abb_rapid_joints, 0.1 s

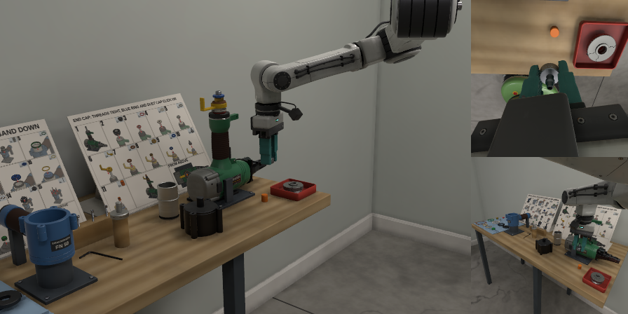R joints 51 77 -110 119 69 -79 46, 777 20 133, 0 0 -100, 44 -90 0, 25. Torso joints 487. Camera -342 912 555, 79 -55 -28, -58 -81 -3
MoveAbsJ [50.6,77.3,-110.3,118.7,68.7,-79.1,46.1], vmax, fine, tool0;
g_MoveTo 25.4;
Set_torso [487.4];

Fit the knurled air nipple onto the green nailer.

MoveAbsJ [48.8,81.9,-105.2,119.4,75.2,-81.1,37.6], vmax, fine, tool0;
g_MoveTo 0.8;
